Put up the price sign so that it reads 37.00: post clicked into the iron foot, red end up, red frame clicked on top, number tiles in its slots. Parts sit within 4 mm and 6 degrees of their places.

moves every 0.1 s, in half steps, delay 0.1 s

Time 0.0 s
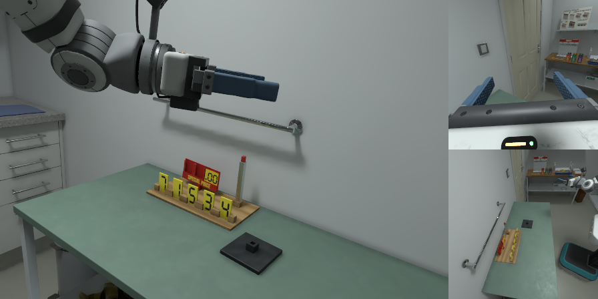C517 R515507354600506500500499400110e408445300

hold
B502500502
B509500509
B518500519
B526501531
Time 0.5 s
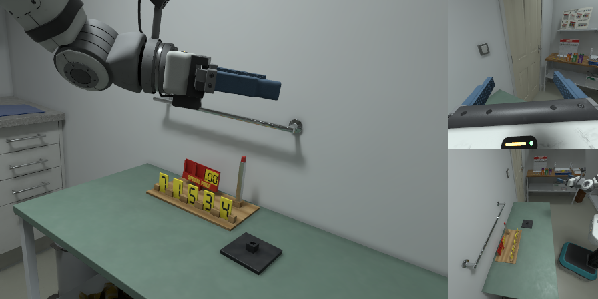C517 R516507356600506501501499400110e409445301

R503502505 B534501542
B541502552
B546502560
B549503567
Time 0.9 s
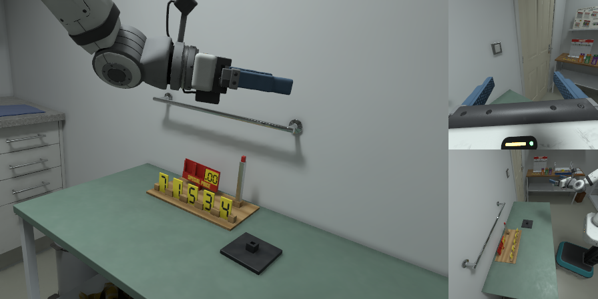C517 R521507372600506508508499400110e419445310

R498500499 B551504571
B551505573
B549506570
R501500503 B545507563
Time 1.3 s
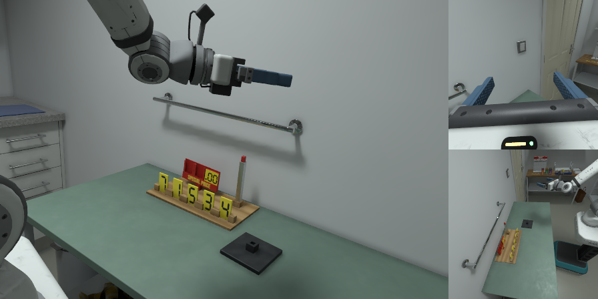C517 R525507406597506524524499403110e433445326

B541508553
B534510538
R499502502 B525509524
B515510509
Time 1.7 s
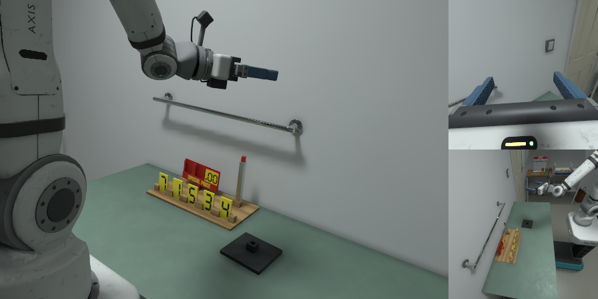C517 R521507434592507539539499408110e443445341

R501496492 B506512494
hold
hold
hold
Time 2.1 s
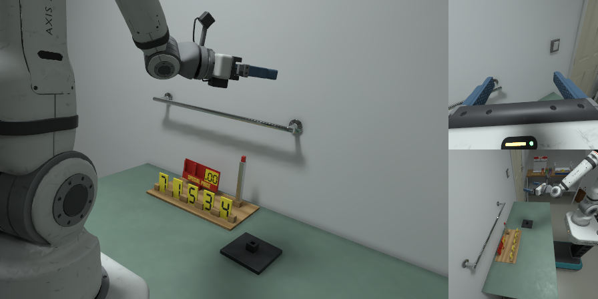C517 R522507436592506540540499408110e445445344

hold
hold
hold
hold
hold
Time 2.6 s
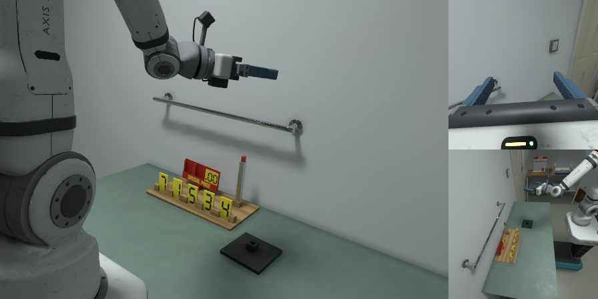C517 R522507435592506539540499408110e445445344

R501504511495496503460 B500500500
R503510524487490506460
R505518537480484510460
R505522544477480514500
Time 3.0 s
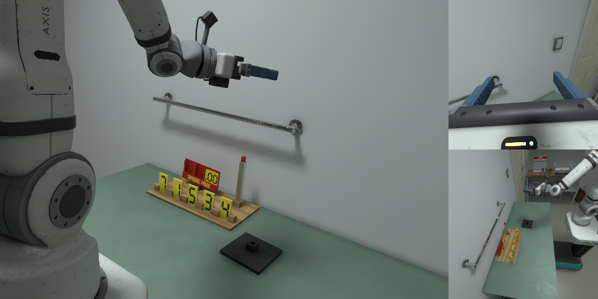C517 R523508439589512543544495410105e445445344

R504524545476478515460
R502526545476476515500
R502528545476474515500
R505530544476474515500
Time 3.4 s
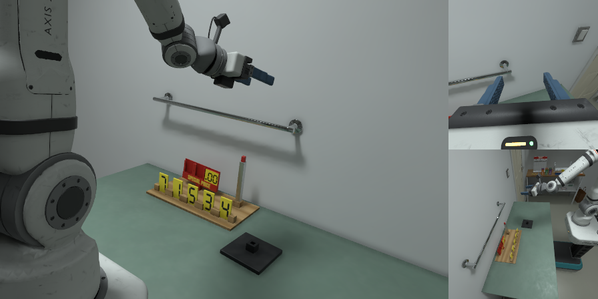C517 R524514449579529553559485421069e446445346

R505532542477472514500
R504532541479472514500
R502534539481472515500
R502536539483470513500
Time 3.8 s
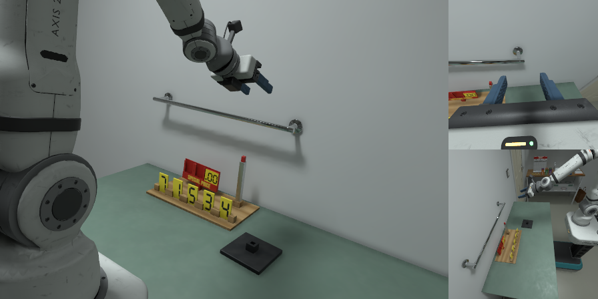C517 R525521458564547561575480437060e449445350

R503540537483468513500
R503542535484468512500
R504544533487468513500
R504546533489466513500
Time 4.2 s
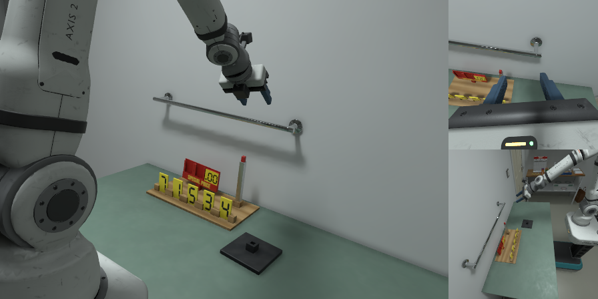C517 R525528465547558567588481456060e455447358

R505546531492466512500
R503548530493464510500
R500552527494464511500
R503554524497464510500
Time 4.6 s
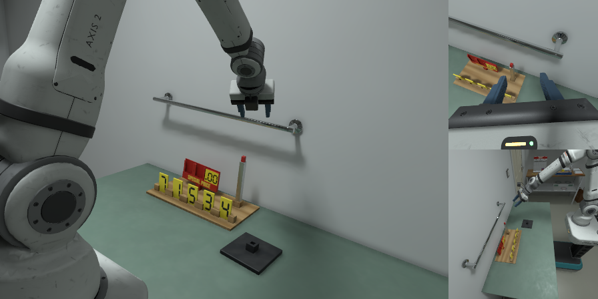C517 R526540472520567571598487484060e464450367

R503556522499464510500
R501558521501464511500
R501562521501464509500
R500562519502464507500
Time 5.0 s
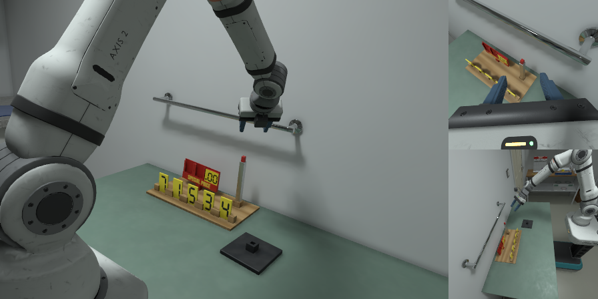C517 R527553477496568573599494511060e476457376

R501564515502464507500
R500566515503464509500
R500568513504464508500
R501570511504464508500
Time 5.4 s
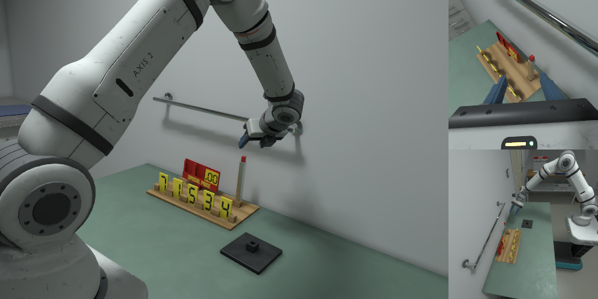C517 R527567481473566570593499537060e489469386

R499570508506464506500
R499572508506464506500
R498574506504464506500
R497576503504464506500
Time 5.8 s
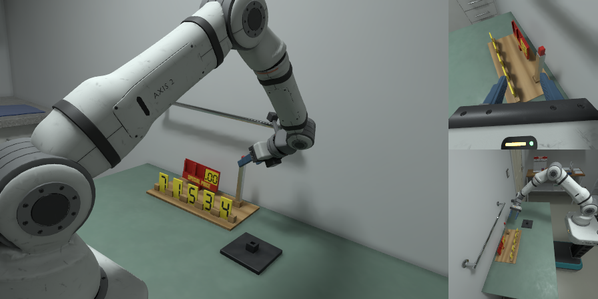C517 R527582483452562562580501560060e501484395

R497576503507464504500
R497574501507466504500
R497560501505472504500
R498542499504480501500
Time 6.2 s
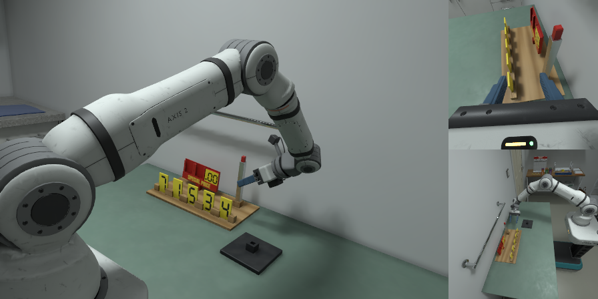C517 R526598483436558550561501579060e510504403

R498520499
R498506499500498500500
hold
hold
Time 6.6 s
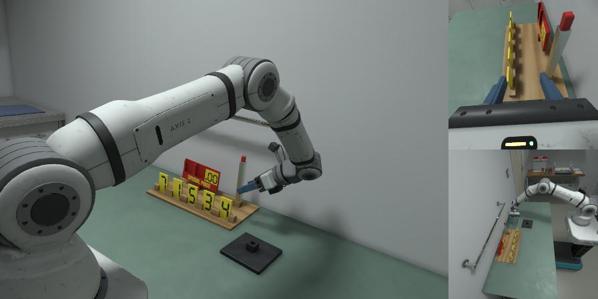C517 R526602483432557546556500583060e512512405

R507508517
R516518537
R521528557
R523532566501502498476
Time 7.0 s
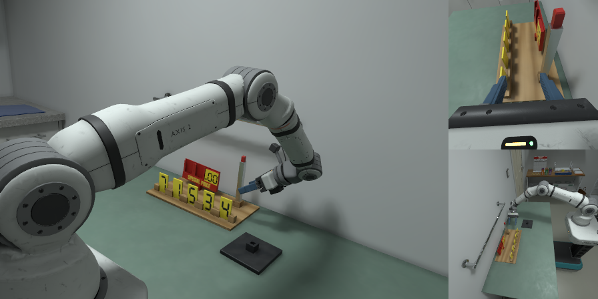C517 R528605488432557546556500583060e513517407

R508534568
R489532566
R475524551
R468514534
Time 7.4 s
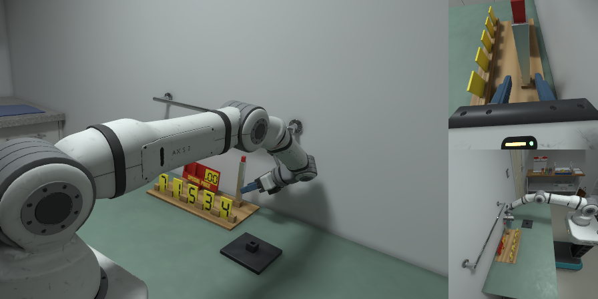C517 R528612502433558546556500583038e512535413

R472506520
R479506514
R489504507
hold
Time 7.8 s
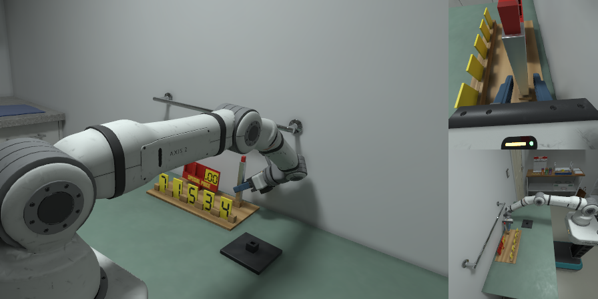C517 R523614506433558546557500582036e509537416

R500498500
R500500500500500500464
R500500500
hold
hold
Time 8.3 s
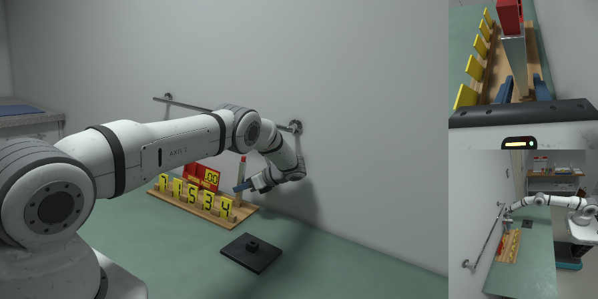C517 R523614507433558546557500582032e508537416

hold
hold
hold
hold
R500484500
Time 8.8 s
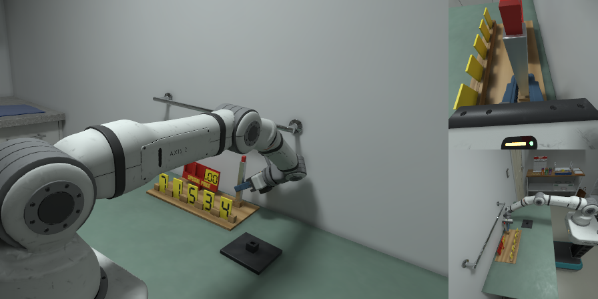C517 R523614507433558546557500582017e508537416

R500468500
R499456502502502501500
R498456499
R497468472502500501500
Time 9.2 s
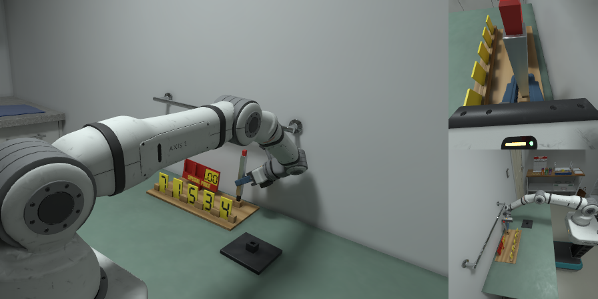C517 R523607507433557548557499582017e508533415

R492480439501500503500
R497482413499502502500
R506480403496502499500
R517476401497502497500
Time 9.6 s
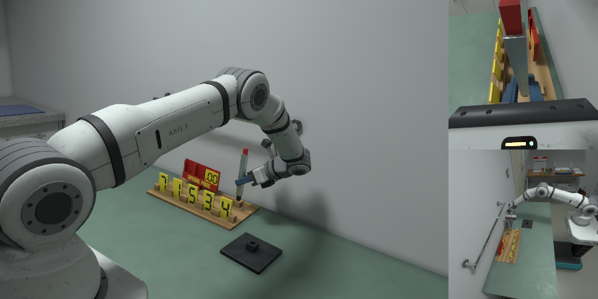C517 R522603493434557549559499581017e509517411

R524474400498502499500
R524480400500502500500
R520492399500502500500
R518504399499502502500
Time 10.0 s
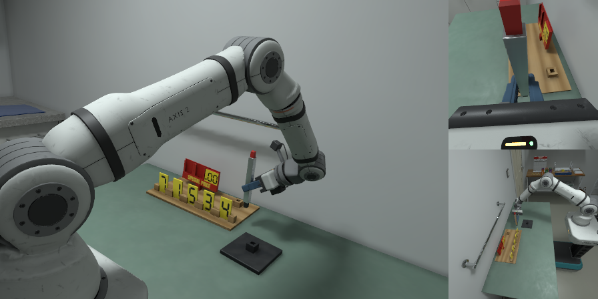C517 R527598472435558550561499580017e512503400

R516512398499502502500
R516518400
R514518406
R509516425500500500500
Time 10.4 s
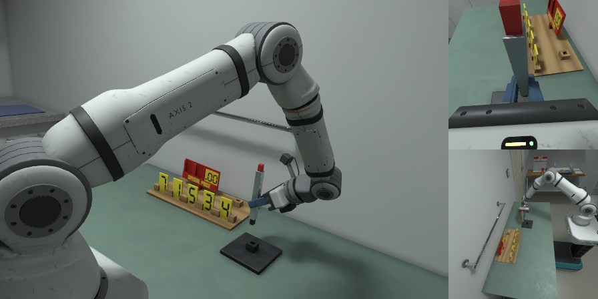C517 R530601451436557551562499578017e517497389

R505512445
R503506472
hold
hold
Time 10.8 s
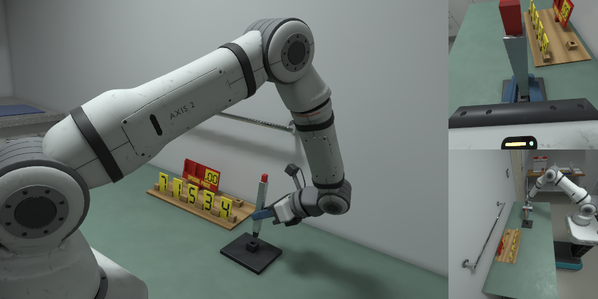C517 R531603441436557551562499578017e520496383

hold
R493508496500502500500
R490516491
R492520493
